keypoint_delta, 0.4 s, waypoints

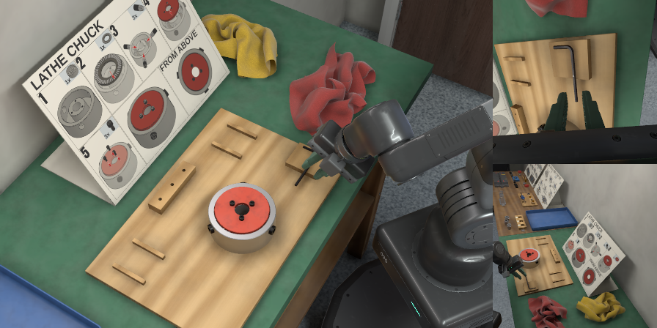R 122 1078 795, -43 87 26, 74 50 -45, 20. Camera 1147, -1 80 60, 100 1 0

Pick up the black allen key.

R483535509
